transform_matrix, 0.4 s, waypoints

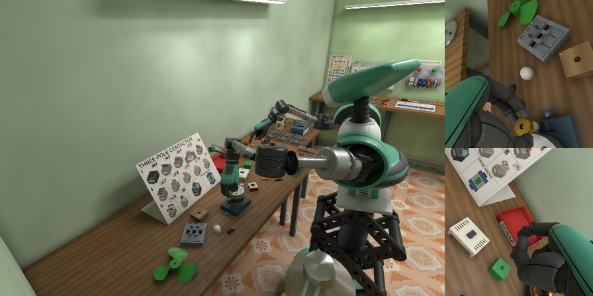R 493 -168 999, 0 -1 -100, 94 34 0, 0, tips 33 78 94, 29 110 121, 5 40 64, -10 37 58, -22 37 55. L 507 233 916, -3 -19 -98, 14 -97 18, 16, tips 15 -29 125, 25 -60 125, 6 -60 125, -10 -43 56, -22 -42 51. Base. Camera 112 1028 1578, 42 -79 -44, -89 -45 -4
right matrix: -0.342 0.940 0.001 0.493 0.940 0.342 -0.009 -0.168 -0.009 -0.003 -1.000 0.999; gripper: 0.000; thumb: 0.033 0.078 0.094; index: 0.029 0.110 0.121; middle: 0.005 0.040 0.064; ring: -0.010 0.037 0.058; little: -0.022 0.037 0.055
left matrix: 0.990 0.135 -0.026 0.507 0.128 -0.974 -0.188 0.233 -0.051 0.183 -0.982 0.916; gripper: 0.016; thumb: 0.015 -0.029 0.125; index: 0.025 -0.060 0.125; middle: 0.006 -0.060 0.125; ring: -0.010 -0.043 0.056; little: -0.022 -0.042 0.051
base: 0.000 0.000 0.000

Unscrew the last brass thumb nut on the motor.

right matrix: -0.342 0.940 0.000 0.492 0.940 0.342 -0.009 -0.168 -0.008 -0.003 -1.000 0.999
left matrix: 0.965 0.258 -0.034 0.506 0.248 -0.951 -0.187 0.233 -0.080 0.172 -0.982 0.915; gripper: 0.001; thumb: 0.017 -0.049 0.119; index: 0.022 -0.050 0.122; middle: 0.006 -0.055 0.123; little: -0.021 -0.041 0.051
base: 0.000 0.000 -0.001
